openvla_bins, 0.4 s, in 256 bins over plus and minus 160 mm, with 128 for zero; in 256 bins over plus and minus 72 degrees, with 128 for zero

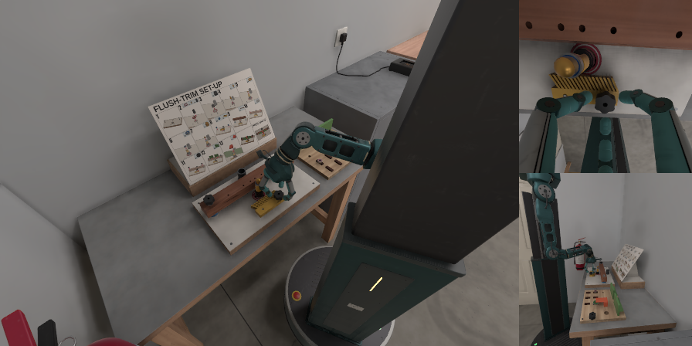R 67 65 830, 4 69 72, 98 -18 12, 47, tips 0 -32 153, 28 16 152, -28 16 152. Base. Camera 709, -5 -69 -72

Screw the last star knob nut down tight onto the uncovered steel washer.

162 89 133 129 130 130 79 128 128 128 128 128 128 128 128 128 128 128 128
